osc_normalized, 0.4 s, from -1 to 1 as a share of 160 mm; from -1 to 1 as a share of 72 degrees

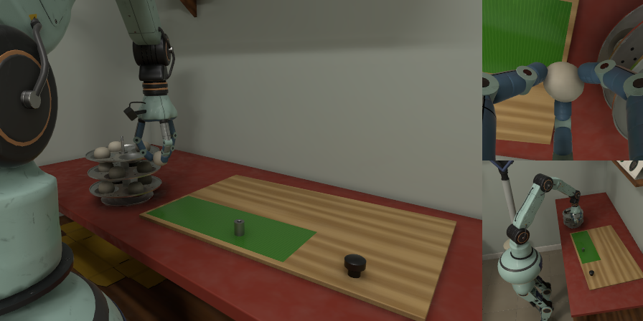R 426 334 148, 0 -1 -100, 27 96 0, 32, tips 0 -24 146, 21 12 146, -20 12 145. Base. Camera -78 -383 362, 72 64 -26, 66 -75 -1

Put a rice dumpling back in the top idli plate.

[-0.107, 0.461, 0.240, -0.002, 0.002, 0.023, 0.77, 0.000, 0.000, 0.000, 0.000, 0.000, 0.000, 0.000, 0.000, 0.000, 0.000, 0.000, 0.000]
